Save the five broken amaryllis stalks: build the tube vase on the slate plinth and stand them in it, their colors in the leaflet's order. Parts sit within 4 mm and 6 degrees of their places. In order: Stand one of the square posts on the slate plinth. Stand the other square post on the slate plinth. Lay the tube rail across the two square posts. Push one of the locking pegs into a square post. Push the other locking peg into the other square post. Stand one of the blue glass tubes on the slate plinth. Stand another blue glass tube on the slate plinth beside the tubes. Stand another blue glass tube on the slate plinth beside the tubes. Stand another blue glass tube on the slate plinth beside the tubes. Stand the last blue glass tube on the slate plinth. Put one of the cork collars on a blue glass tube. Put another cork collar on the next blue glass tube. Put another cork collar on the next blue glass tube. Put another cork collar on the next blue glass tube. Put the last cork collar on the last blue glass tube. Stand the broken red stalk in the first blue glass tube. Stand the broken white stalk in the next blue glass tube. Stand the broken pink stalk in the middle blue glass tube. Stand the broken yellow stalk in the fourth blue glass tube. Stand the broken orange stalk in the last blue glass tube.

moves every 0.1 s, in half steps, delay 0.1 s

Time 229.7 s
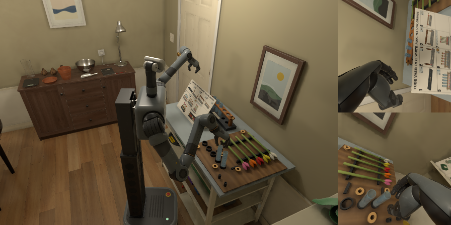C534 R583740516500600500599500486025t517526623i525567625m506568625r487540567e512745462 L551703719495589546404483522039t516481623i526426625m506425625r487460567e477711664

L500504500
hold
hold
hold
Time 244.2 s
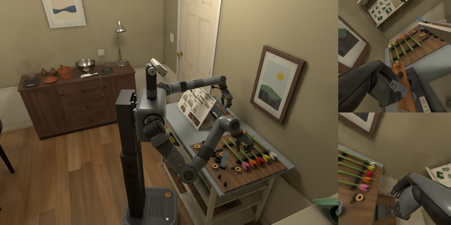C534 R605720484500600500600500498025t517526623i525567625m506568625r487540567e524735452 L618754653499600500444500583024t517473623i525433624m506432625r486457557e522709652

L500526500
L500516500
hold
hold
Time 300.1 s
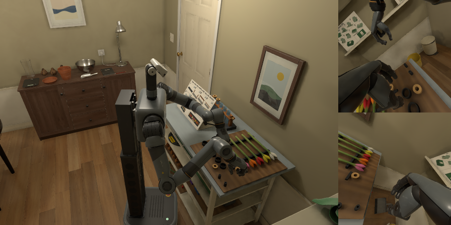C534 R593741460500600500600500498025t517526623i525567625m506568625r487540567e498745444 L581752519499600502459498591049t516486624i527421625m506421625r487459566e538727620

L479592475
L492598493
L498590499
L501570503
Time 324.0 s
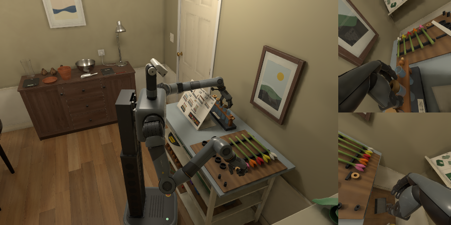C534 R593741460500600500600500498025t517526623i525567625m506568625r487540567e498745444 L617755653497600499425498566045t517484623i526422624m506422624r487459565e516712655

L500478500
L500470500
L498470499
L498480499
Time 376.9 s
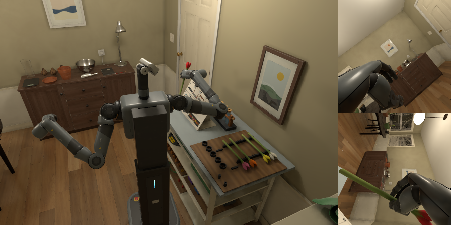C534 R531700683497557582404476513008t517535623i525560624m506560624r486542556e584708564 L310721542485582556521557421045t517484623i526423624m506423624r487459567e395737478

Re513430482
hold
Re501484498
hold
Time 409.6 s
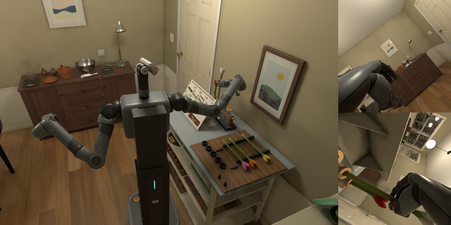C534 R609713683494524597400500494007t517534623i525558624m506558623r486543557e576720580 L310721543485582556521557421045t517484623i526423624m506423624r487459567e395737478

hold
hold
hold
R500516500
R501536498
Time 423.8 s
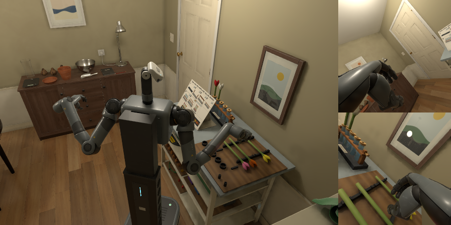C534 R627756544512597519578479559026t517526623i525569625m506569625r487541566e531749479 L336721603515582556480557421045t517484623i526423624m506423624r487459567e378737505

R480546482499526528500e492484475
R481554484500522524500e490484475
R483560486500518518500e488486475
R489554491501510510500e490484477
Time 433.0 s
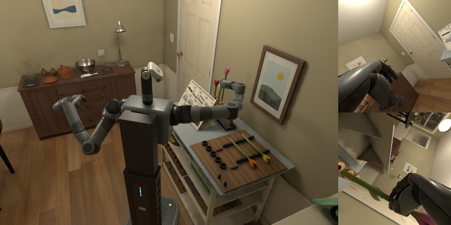C534 R613706668518521596402500519007t517534623i524558625m506558625r486542557e594691538 L337721603515582556480557421045t517484623i526423624m506423624r487459567e378737505

R500504496
R499510492
R499512490498500500500
R501508490
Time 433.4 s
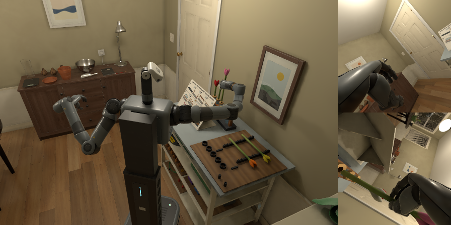C534 R613708667518521596402500519007t517534623i524558625m506558625r486542557e594691537 L336721603515582556480557421045t517484623i526423624m506423624r487459567e378737505

R501504494
R498502498
R498504502
R498508504
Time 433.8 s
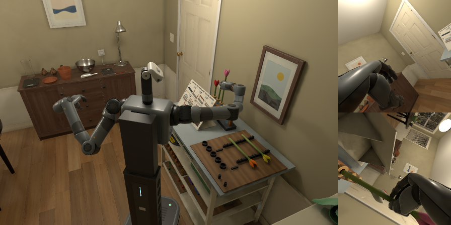C534 R613709666519522596402501519007t517534623i524558625m506558625r486542557e594691536 L336721603515582556480557421045t517484623i526423624m506423624r487459567e378737505

R498508504
R500508504
R500508502
R500506500
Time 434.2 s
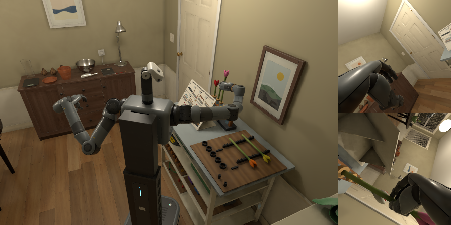C534 R613711667518522596402501519007t517534623i524558625m506558625r486542557e594692537 L336721603515582556480557421045t517484623i526423624m506423624r487459567e378737505

R500506498
R500506498
hold
hold
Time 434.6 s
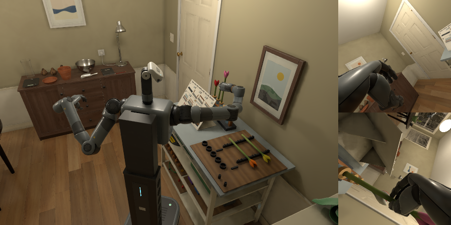C534 R613712667518522596402501519007t517534623i524558625m506558625r486542557e594693537 L336721603515582556480557421045t517484623i526423624m506423624r487459567e378737505

R500500500
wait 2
R500518500
R500536500
R500552500
R500556498
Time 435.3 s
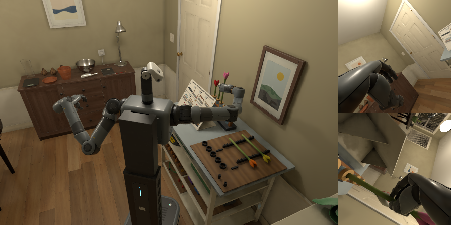C534 R613716667518522596402501519007t517534623i524558625m506558625r486542557e594695537 L336721603515582556480557421045t517484623i526423624m506423624r487459567e378737505

R500550498
R500534500
R498518500
hold
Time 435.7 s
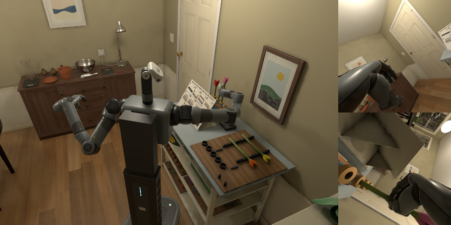C534 R613726667518522596402501519007t517534623i524558625m506558625r486542557e593700538 L337721603515582556480557421045t517484623i526423624m506423624r487459567e378737505

hold
hold
hold
R500520500
R500542500500500498500
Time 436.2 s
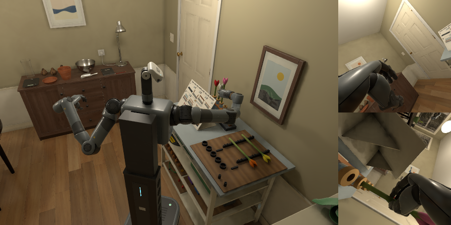C534 R613727666519522596402501519007t517534623i524558625m506558625r486542557e593701538 L336721603515582556480557421045t517484623i526423624m506423624r487459567e378737505

R500558500
R500560500
R500554498
R498542500
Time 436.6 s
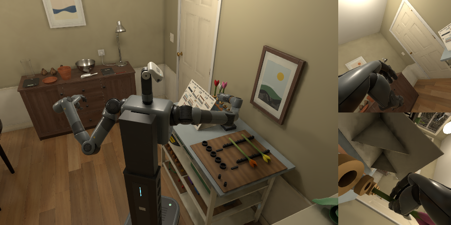C534 R613738667519522596402501519007t517534623i524558625m506558625r486542557e591706540 L336721603515582556480557421045t517484623i526423624m506423624r487459567e378737505

R498534500
R500526500
R500514498
hold
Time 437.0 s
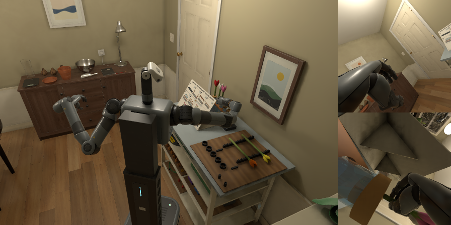C534 R613746667519522596402501519007t517534623i524558625m506558625r486542557e589711542 L336721603515582556480557421045t517484623i526423624m506423624r487459567e378737505

R500500500
hold
hold
hold
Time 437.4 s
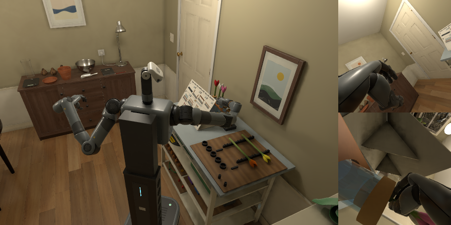C534 R613746666519522596402501519007t517534623i524558625m506558625r486542557e589711542 L336721603515582556480557421045t517484623i526423624m506423624r487459567e378737505

Rt501508498i500496499m500496499
Rt501500500i500499500m500499500
Rt500499500i500501500m500501500
Rt500498500i500502500m500502500
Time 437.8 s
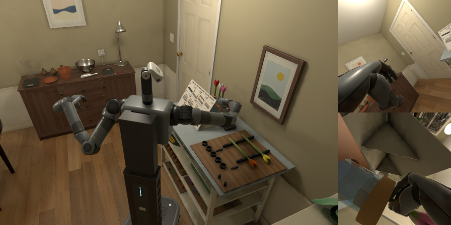C534 R613746667519522596402501519009t517533624i525558625m506558625r486542557e589711542 L336721603515582556480557421045t517484623i526423624m506423624r487459567e378737505

Rt500499500i500503500
Rt500498500i500503500m500503500
Rt500493500i501508500m500508500r500499504
Rt500494500r500499505
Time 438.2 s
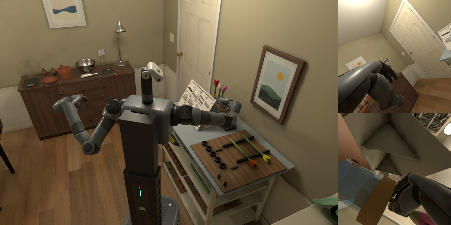C534 R613746667519522596402501519014t517530624i525562625m506561625r486542557e589711542 L336721603515582556480557421045t517484623i526423624m506423624r487459567e378737505

Rt500496500m500505500r500499505
Rr500499505
Rr500499505
hold
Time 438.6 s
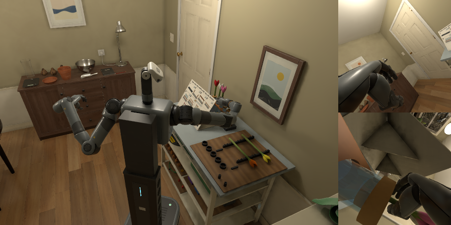C534 R613746667519522596402501519026t517525624i525568625m506568625r487541563e589711542 L336721603515582556480557421045t517484623i526423624m506423624r487459567e378737505

hold
Rr500500501
R497498488
R493498465
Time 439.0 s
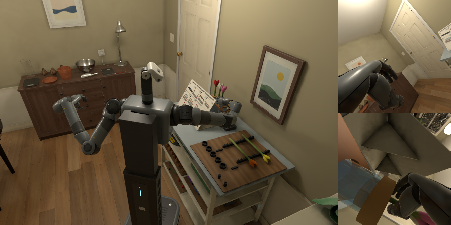C534 R613746666519522596402501519026t516525624i525568625m506568625r487540566e589711542 L336721603515582556480557421045t517484623i526423624m506423624r487459567e378737505

R492496453e519482446
R492496453
R493498465
hold
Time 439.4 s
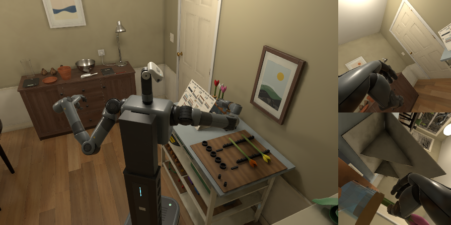C534 R611746657519522596402502519026t516525624i525568625m506568625r487540567e592708532 L336721603515582556480558421045t517484623i526423624m506423624r487459567e378737505

hold
R500500502
hold
hold
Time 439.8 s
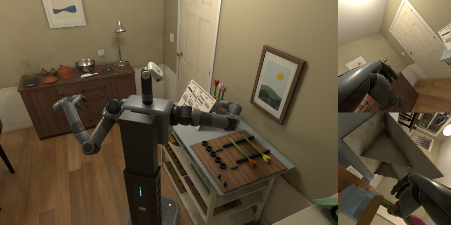C534 R611746656519522596402501519026t516525624i525568625m506568625r487540567e592707530 L336721603515582555480557421045t517484623i526423624m506423624r487459567e378737505

hold
hold
R502502500
hold
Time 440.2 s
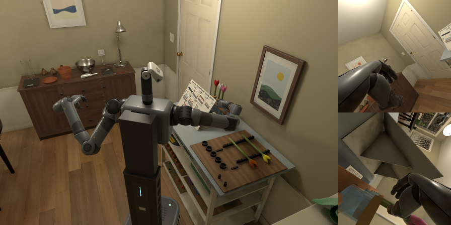C534 R611746656519522596402501519026t516525624i525568625m506568625r487540567e592707529 L336721603515582556480557421045t517484623i526423624m506423624r487459567e378737505

hold
hold
R500478500
R500452500
R500426500
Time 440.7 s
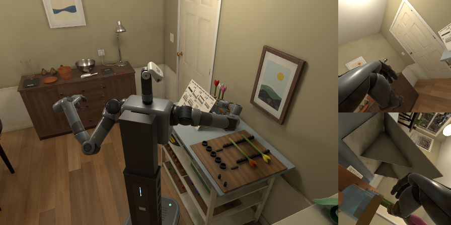C534 R611744656519522596402501519026t516525624i525568625m506568625r487540567e593707529 L336721603515582556480557421045t517484623i526423624m506423624r487459567e378737505

R500408500
R500398500
R500398500
R500402500
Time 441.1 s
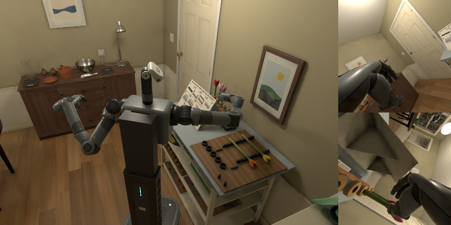C534 R611726656519522596402502519026t516525624i525568625m506568625r487540567e595697526 L336721603515582556480557421045t517484623i526423624m506423624r487459567e378737505

R502414500
R500434500
R500454500
R500476500
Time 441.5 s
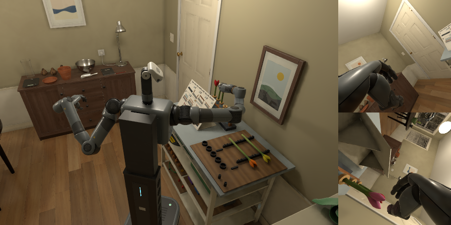C534 R611707656519522596402502519026t516525624i525568625m506568625r487540567e596688525 L336721603515582556480557421045t517484623i526423624m506423624r487459567e378737505

hold
hold
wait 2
R500498500 L500498500
R500490500e500484502 L500488500e500488500
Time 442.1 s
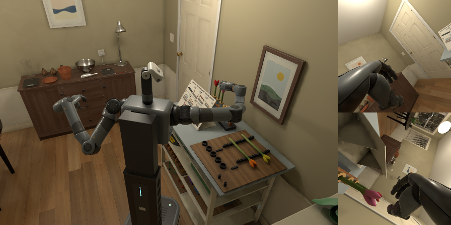C534 R611704656519522596402502519026t516525624i525568625m506568625r487540567e596687525 L336721603515582556480557421045t517484623i526423624m506423624r487459567e378737505

R500476500e500470502 L500476500e500476500
R500462500e500462500 L500466500e500464500
R500456500e500458500 L500456500e498458500
R500446500e500454500 L500446500e494454501
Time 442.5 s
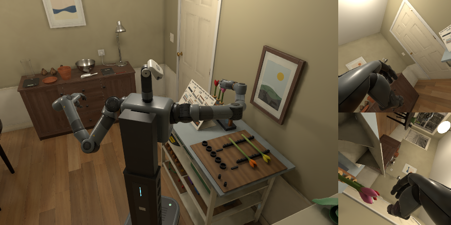C534 R611699656519522596402502519026t516525624i525568625m506568625r487540567e596682525 L336717603515582556480557421045t517484623i526423624m506423624r487459567e378733505

R500450500e500456500 L500450500e496456500
R500458500e500458500 L500458500e500458500
R500460500e500458500 L500460500e502460500
R500460500e500458500 L500460500e500460500
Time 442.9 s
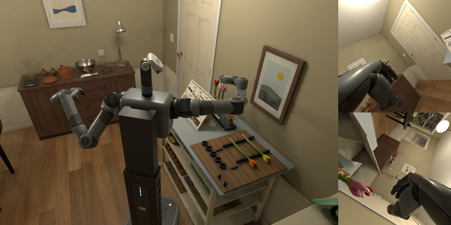C534 R611689656519522596402502519026t516525624i525568625m506568625r487540567e596672525 L336706603515582556480557421045t517484623i526423624m506423624r487459567e377723505

R500462500e500462500 L500462500e500462500
R500464500e500464500 L500464500e502462500
R500458500e500460500 L500458500e500460500
R500460500e500460500 L500460500e500460500
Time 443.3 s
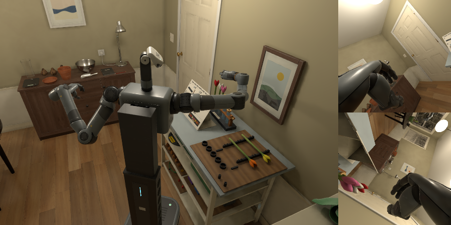C534 R611681656519522596402502519026t516525624i525568625m506568625r487540567e596663525 L336697603515582556480557421045t517484623i526423624m506423624r487459567e378714505

R500462500e500460500 L500462500e502460500
R500458500e500458500 L500460498e502458500
R500454500e500456500 L500456500e500456500
R500456500e500456500 L500456500e500456500
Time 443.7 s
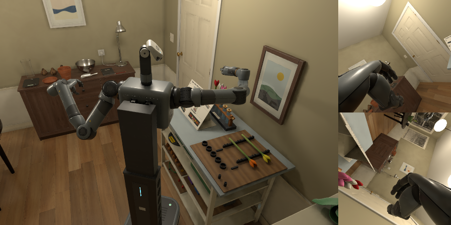C534 R611672656519522596402502519026t516525624i525568625m506568625r487540567e596654525 L337689603515582556480557421045t517484623i526423624m506423624r487459567e378706505

R500462500e500458500 L498460500e502458500
R500470500e500462500 L500470500e506460501
R500482500e500474500 L500482500e504474498
R500492500 L500492500e502490500
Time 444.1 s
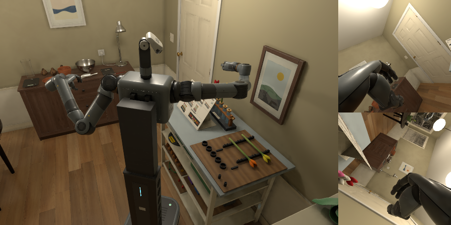C534 R611663656519522596402502519026t516525624i525568625m506568625r487540567e596645525 L336680603515582555480557421045t517484623i526423624m506423624r487459567e378696505

hold
hold
R500502496t500501500i500499500
R507514485502506504500t501500500i500500499m500501500
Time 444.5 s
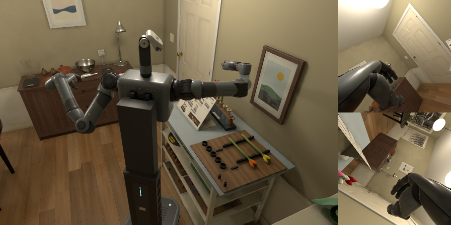C534 R611662656519522596402502519026t516525624i525568625m506568625r487540567e596644525 L336679603515582556480557421045t517484623i526423624m506423624r487459567e379695505

R515530469503512512500
R521546452504518518500t500499500i500501500m500501499
R526558440504522522500
R528562436506524525500
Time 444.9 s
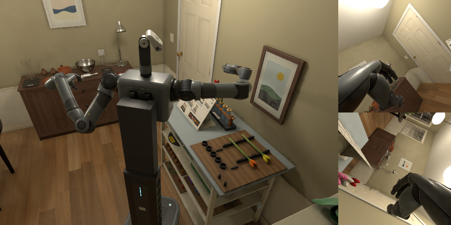C534 R614668650524522595404493526026t517525624i525568624m506568625r487540567e596644518 L336679603515582555480557421045t517484623i526423624m506423624r487459567e378695505

R526562440506526527500
R523562444506526527500
R523560446506526527500
R525558446506526525500
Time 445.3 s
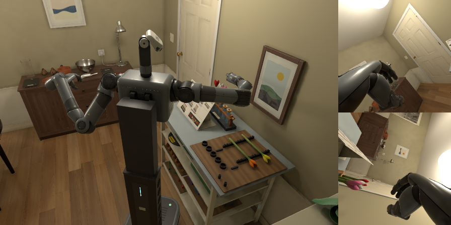C534 R620682637537524590413474543027t517525624i525569625m506569624r487540567e594649505 L336679603515582556480557421045t517484623i526423624m506423624r487459567e378695505

R525556446504526524500
R523554448504526526500
R523552448506526527500
R521550450506526527500
